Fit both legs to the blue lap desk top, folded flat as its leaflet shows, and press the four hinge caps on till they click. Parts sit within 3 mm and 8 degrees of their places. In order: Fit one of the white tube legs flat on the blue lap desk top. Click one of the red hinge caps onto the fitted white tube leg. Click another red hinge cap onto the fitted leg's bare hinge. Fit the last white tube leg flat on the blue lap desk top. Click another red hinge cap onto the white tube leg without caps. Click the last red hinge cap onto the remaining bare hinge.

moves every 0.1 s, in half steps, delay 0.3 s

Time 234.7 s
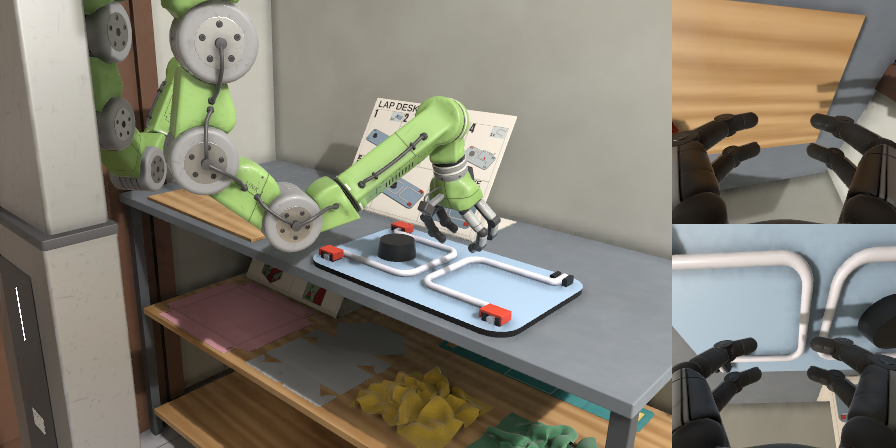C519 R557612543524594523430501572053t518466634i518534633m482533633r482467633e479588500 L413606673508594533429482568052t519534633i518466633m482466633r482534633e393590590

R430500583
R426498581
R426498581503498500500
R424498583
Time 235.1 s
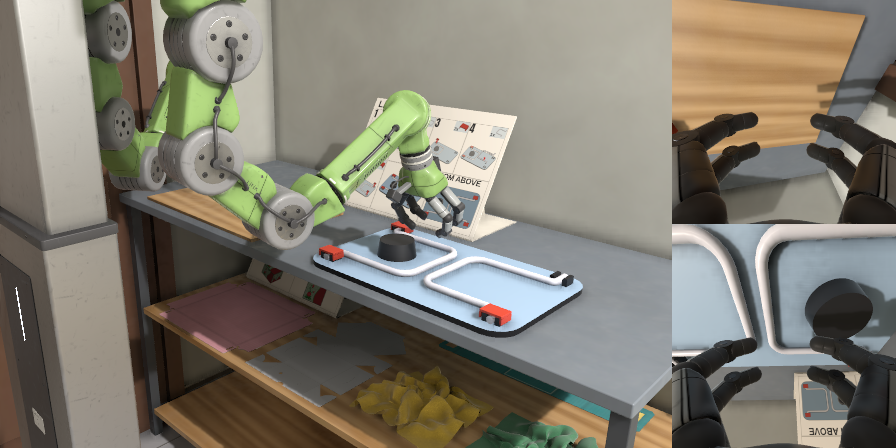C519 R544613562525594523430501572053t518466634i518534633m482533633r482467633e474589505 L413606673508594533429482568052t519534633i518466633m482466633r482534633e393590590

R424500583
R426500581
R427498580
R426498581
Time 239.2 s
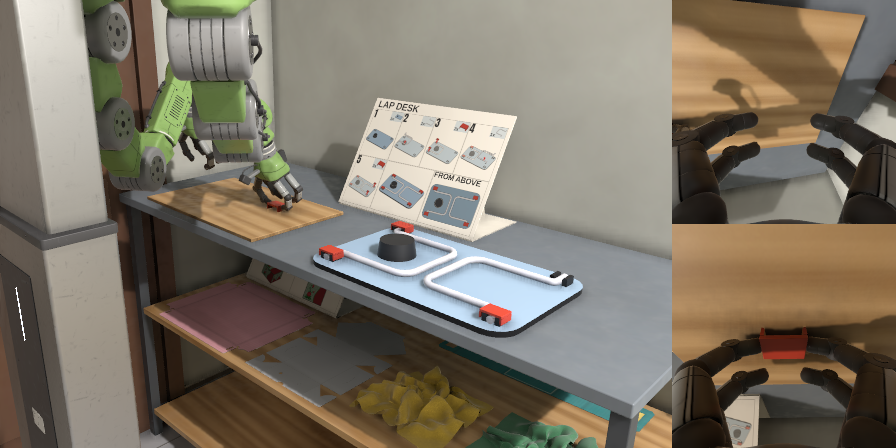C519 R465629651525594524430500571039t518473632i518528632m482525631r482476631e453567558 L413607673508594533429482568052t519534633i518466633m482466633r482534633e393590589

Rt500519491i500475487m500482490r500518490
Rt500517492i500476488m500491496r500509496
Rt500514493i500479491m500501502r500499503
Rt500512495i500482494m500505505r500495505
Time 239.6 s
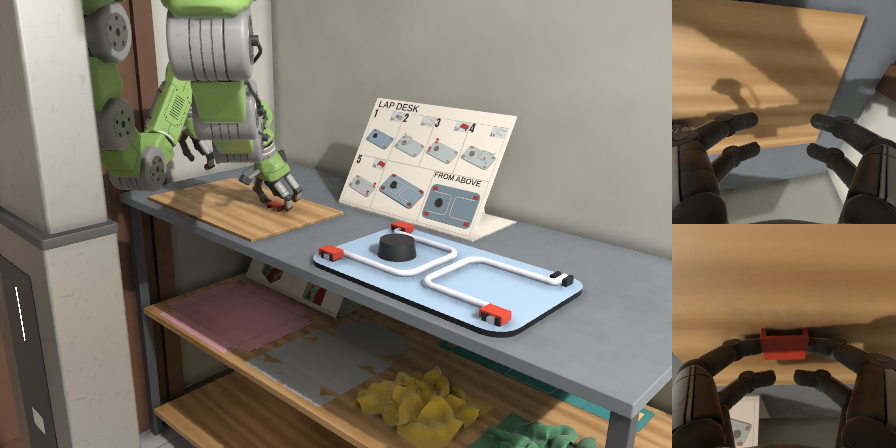C519 R465630651525594524430500571037t518475631i518528630m482510623r482490623e453567558 L413607673508594533429482568052t519534633i518466633m482466633r482534633e393590589

R499498496t500509496i500486496m500508505r500492505
Rt500507497i500489497m500509504r500491504
Rt500505497i500491497m500508503r500491503
R500498497t500504498i500493498m500507502r500492502
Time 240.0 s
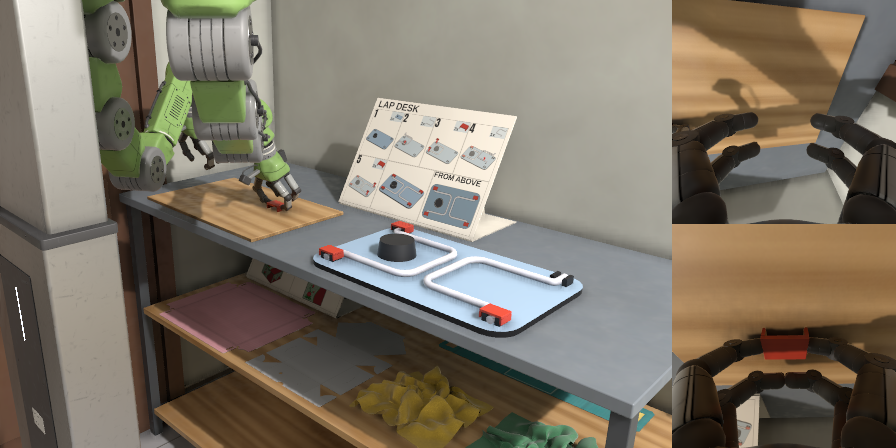C519 R465630651525594524430500571037t518475631i518528631m482510625r482491625e453567558 L413607673508594533429482568052t519534633i518466633m482466633r482534633e393590589

Rt500504498i500494498m500506502r500494502
R501488496i500495498
R506470492t500506498i500491497m500499500r500501500
R519448485t500508497i500487496m500495498r500505498
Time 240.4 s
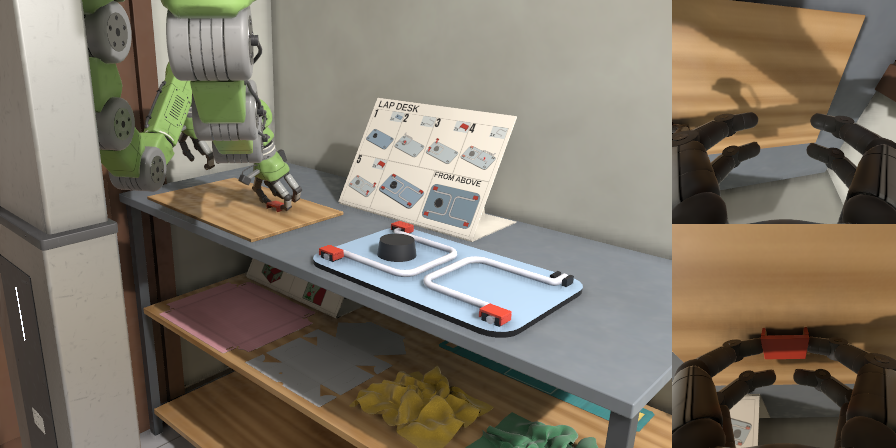C519 R465630651525594524430500571038t518474631i518529631m482519629r482481628e453567558 L413607673508594533429482568052t519534633i518466633m482466633r482534633e393590589

R536432471t500510496i500483494m500491496r500509496
R557434455t500511495i500483493m500492496r500508496
R574454441r500505498
R588476433t500510496i500485494m500499500r500501500
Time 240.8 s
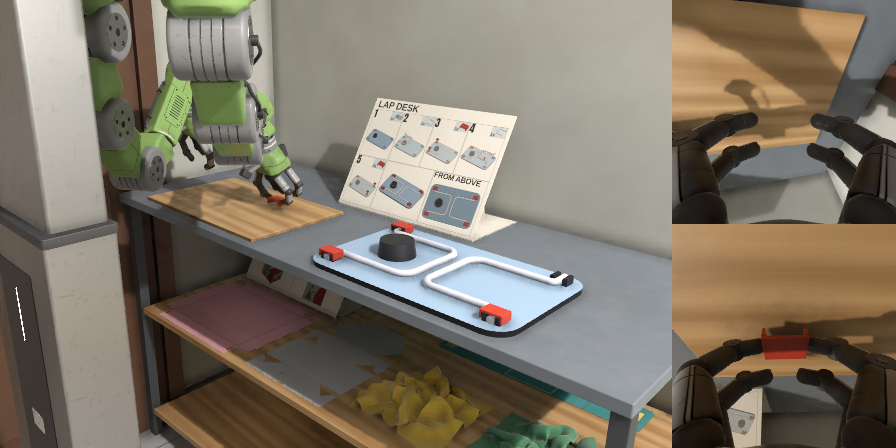C519 R468622649524594525429500571038t518475631i518528631m482519628r482482628e455570555 L413607673508594533429482568052t519534633i518466633m482466633r482534633e393590589

R594490430t500509496i500486494m500502501r500498501
R594498430t500508497i500488496m500504502r500496502
R593500429t500507497i500489496m500505502r500495502
R593500429t500506497i500491497m500505502r500495502
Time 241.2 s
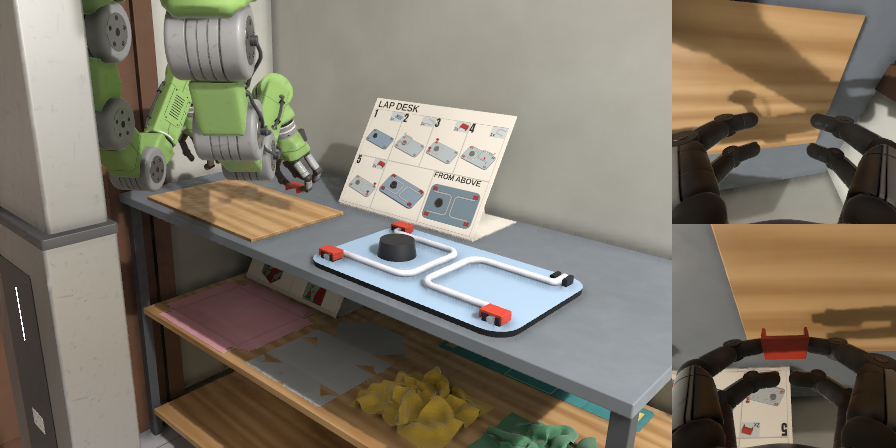C519 R483614637524594525429499571037t518475631i518528631m482513626r482488626e462577545 L413607673508594533429482568052t519534633i518466633m482466633r482534633e393590589

R593500429t500506498
R591500430i500492497r500497501
R593500429t500506497i500491497r500499500
R593500429t500507497i500489496m500499500r500502500
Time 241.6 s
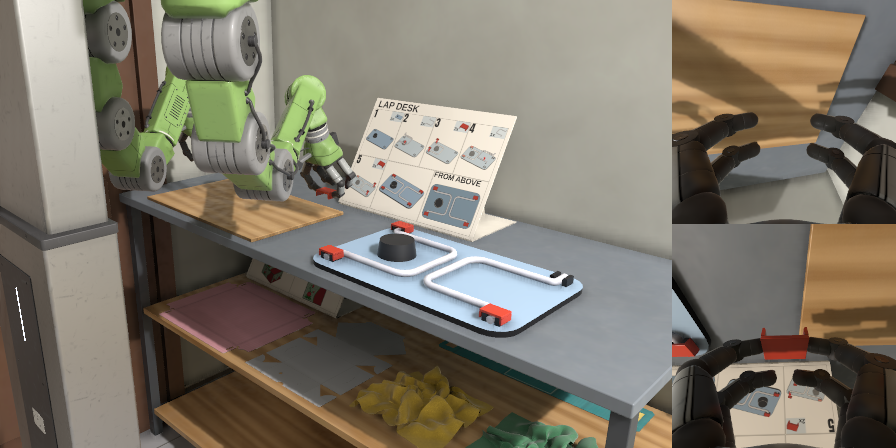C519 R503614623524594525429499571038t518475631i518528631m482518628r482483628e469582536 L413607673508594533429482568052t519534633i518466633m482466633r482534633e393590590

R591498430t500508497i500487496m500497499r500504499
R590498432t500509496i500485494m500495498r500505498
R591500430
R591498430i500486495m500498499
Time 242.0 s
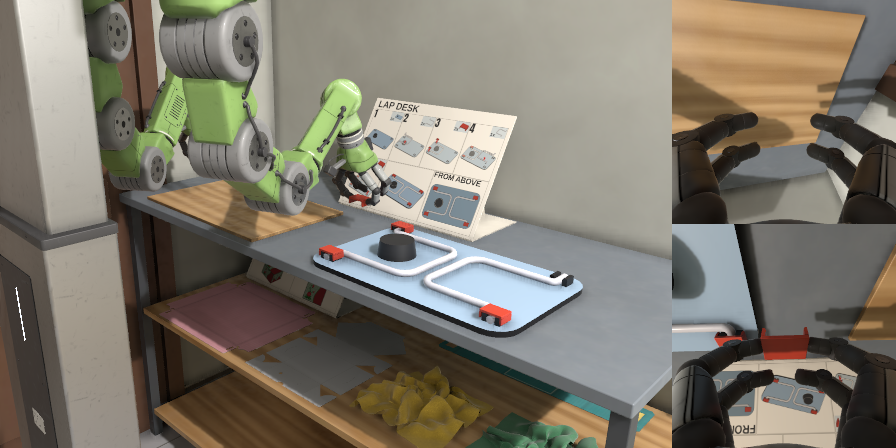C519 R522614608524594525429499571038t518475631i518528631m482518628r482482628e476584528 L413607673508594533429482568052t519534633i518466633m482466633r482534633e393590590

R591498430i500487495r500499500
R591498430t500508497i500488496m500502501
R591500430i500489496r500498501
R591498430t500507497m500503501r500498501
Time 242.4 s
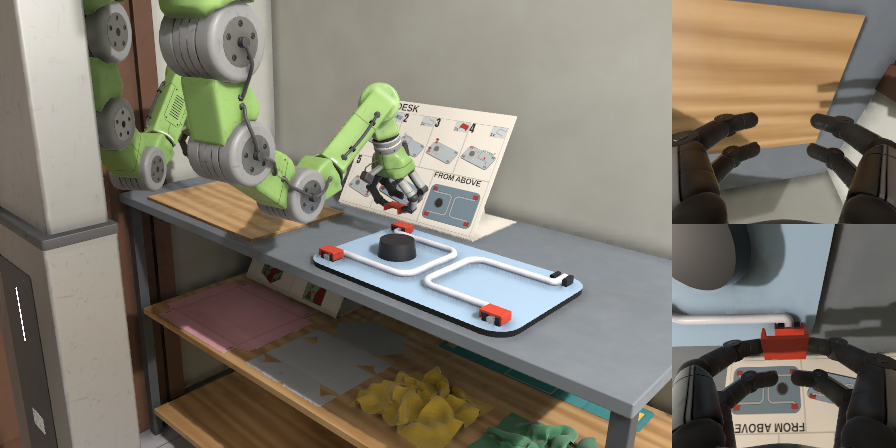C519 R541614594524594525429500571038t518475631i518528631m482514627r482486626e483585522 L413607673508594533429482568052t519534633i518466633m482466633r482534633e393590590

R591498430i500490497r500498501
R587500432m500502501r500498501
R584504434t500506497
R568510447
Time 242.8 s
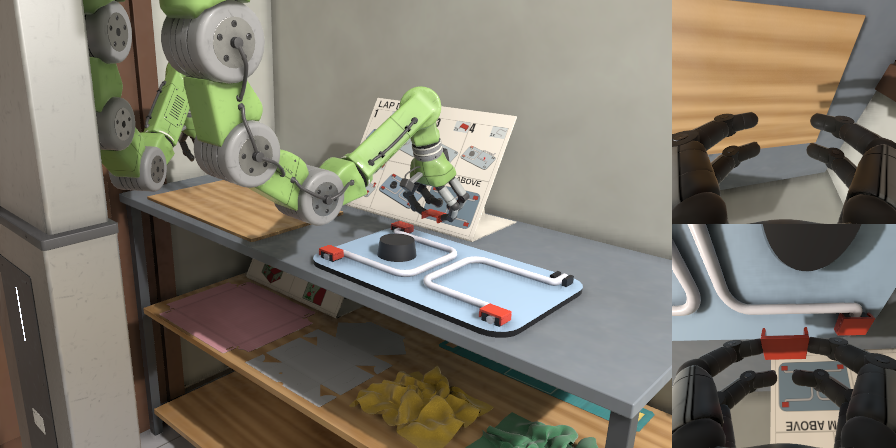C519 R560614580524594525429500571038t518475631i518528631m482517627r482484627e491583518 L413606673508594533429482568052t519534633i518466633m482466633r482534633e393590590

R543518466
R520518483t501508497i500488495m500499499r500501499
Ri499487495m500498499r500502499
hold
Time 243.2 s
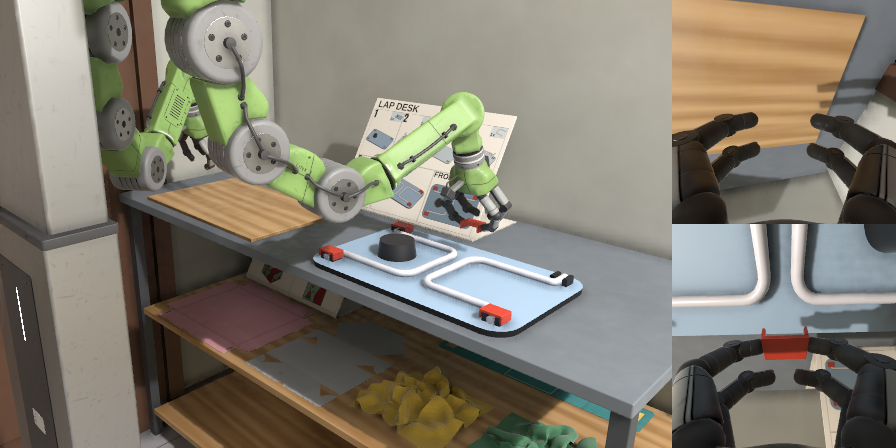C519 R576616567524594525429499571038t518475631i518528631m482518628r482483628e498581515 L413606673508594533429482568052t519534633i518466633m482466633r482534633e393590589

hold
hold
hold
R497500500
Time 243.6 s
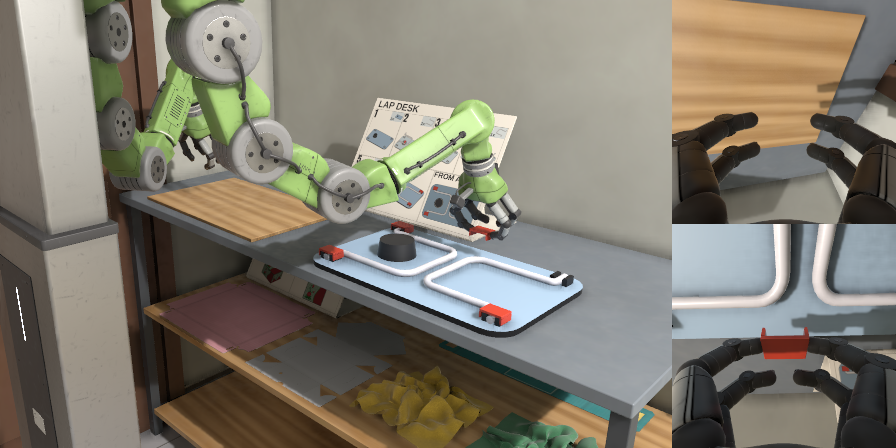C519 R578618566524594524430500571038t519475631i518528631m482516627r482484627e499581514 L413606673508594533429482568052t519534633i518466633m482466633r482534633e393590589

hold
Ri500488496
Ri500489496m500501500r500499500
hold
Rt499507497
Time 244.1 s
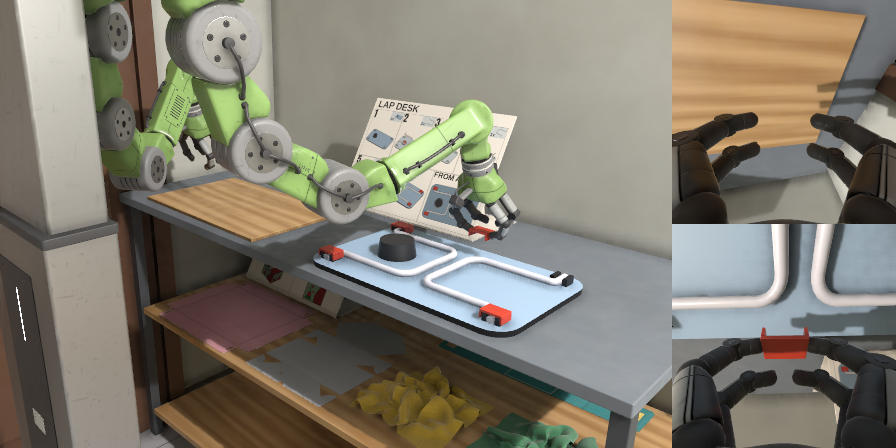C519 R578618567525594524430500571038t519475631i518528631m482516627r482484627e498581514 L413606673508594533429482568052t519534633i518466633m482466633r482534633e393590590

B500492500
B500479500
B500464500
R509504489 B500453500
B500445500
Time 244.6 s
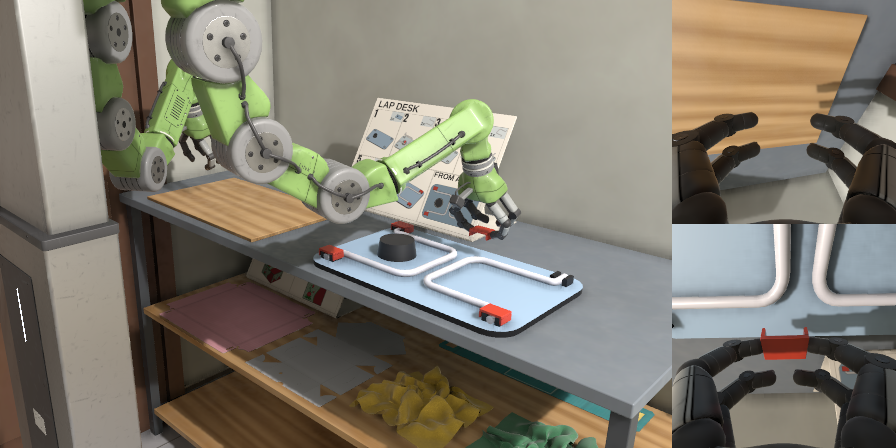C519 R579617565525594524430501571038t518475631i518528631m482517627r482483627e501581512 L414607672508594533429483568052t519534633i518466633m482466633r482534633e396590587

B500441500
B500443500
Rt501508497i500488496m500499500r500501500 B500450500
B500461500
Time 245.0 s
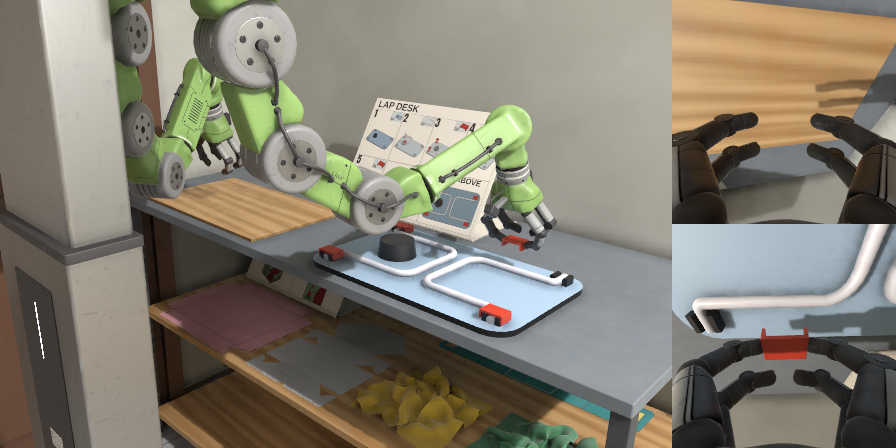C519 R596618548524594525430500571038t518475631i518528631m482517627r482483627e516581496 L431606654508594534429482568052t519534633i518466633m482466633r482534633e411590571

B501474500
hold
hold
hold
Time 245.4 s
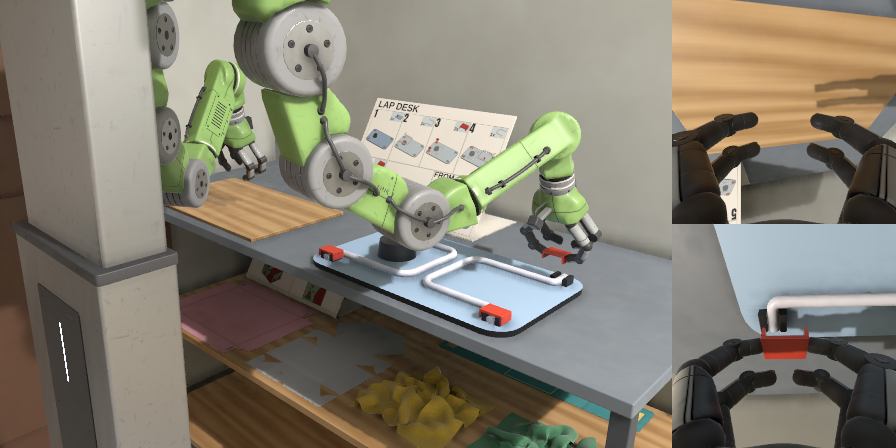C519 R609618535524594525430499571038t519475631i518528631m482516627r482484627e528581484 L444606642507594534429481568052t519534633i518466633m482466633r482534633e423590559

hold
hold
hold
hold
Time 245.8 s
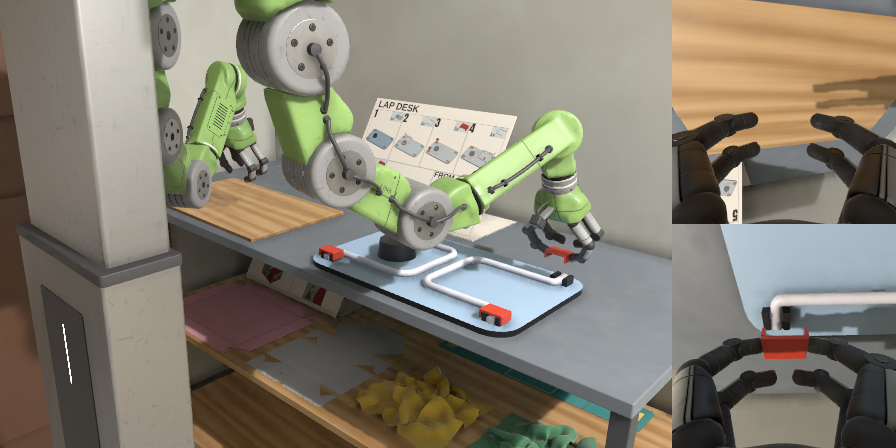C519 R608618537525594524429500571038t519475631i518528631m482516627r482484627e529581484 L442607643508594533429482568052t519534633i518466633m482466633r482534633e423590559

hold
Rt499507497i500489496m500501500r500499500
hold
hold
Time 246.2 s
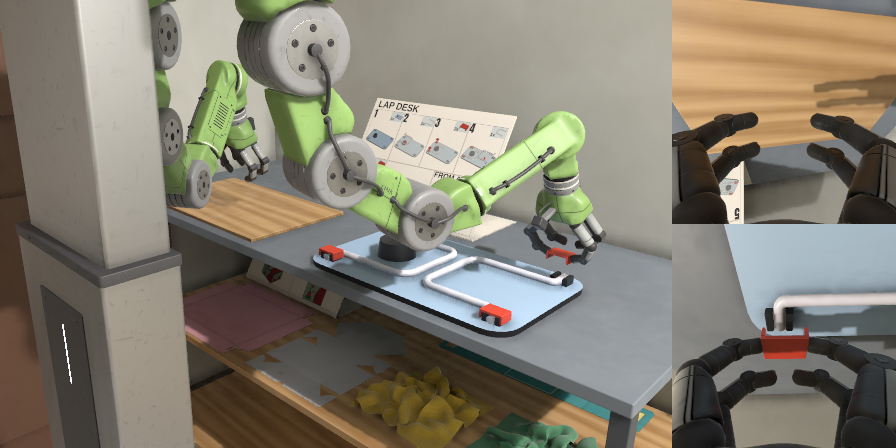C519 R609618536524594524430500571038t519475631i518528631m482516627r482484627e529581484 L443606642508594534429482568052t519534633i518466633m482466633r482534633e424590559

R501508496501500499500
R504518493
R504524493503500497500
R504522493501500496500
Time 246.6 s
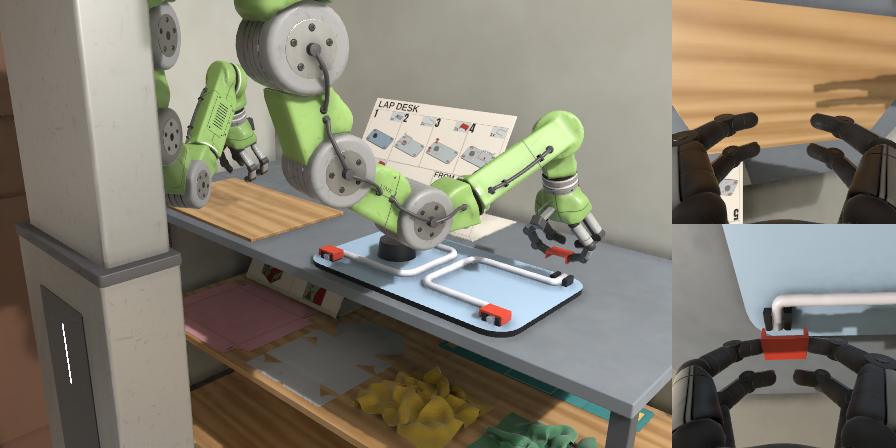C519 R608618536525594525430500571038t518475631i518528631m482517627r482483627e529581484 L443606642508594533429482568052t519534633i518466633m482466633r482534633e424590559

R501520496
R500516497
R499518499
R500518497
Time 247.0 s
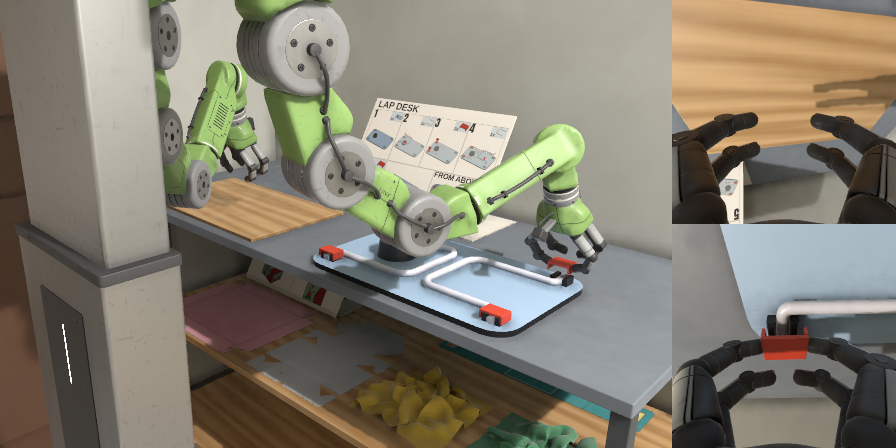C519 R609623535526593525429501571038t518475631i518528631m482517627r482483627e527583482 L443606642508594533429482568052t519534633i518466633m482466633r482534633e424590559

R499518499
R499518499
R499520499t501508497i500488496m500499500r500501500
R499522499
